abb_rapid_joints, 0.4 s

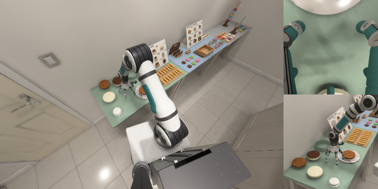R joints -14 47 98 -1 35 -105, 594 131 73, 0 -1 -100, -49 87 -1, 143, tips 0 -80 147, 76 -25 147, 47 64 147, -47 64 146, -76 -25 147. Torso joints 756. Base. Camera 9 166 888, 51 -17 -84, -31 -95 0
MoveAbsJ [-13.9,47.1,97.9,-0.7,35.1,-105.1], vmax, fine, tool0;
g_MoveTo 143.4;
Set_thumb [0.0,-80.0,146.6];
Set_index [75.6,-24.7,146.6];
Set_middle [46.7,64.4,146.9];
Set_ring [-46.8,64.3,146.4];
Set_little [-75.9,-24.9,146.8];
Set_torso [755.6];
Set_base [0.0,0.0,0.0];

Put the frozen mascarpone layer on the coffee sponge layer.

MoveAbsJ [-24.7,51.5,87.7,-0.1,40.5,-106.5], vmax, fine, tool0;
g_MoveTo 144.0;
Set_thumb [0.0,-80.3,146.6];
Set_index [76.0,-24.8,146.5];
Set_middle [47.0,64.6,146.8];
Set_ring [-47.1,64.5,146.4];
Set_little [-76.2,-24.9,146.7];
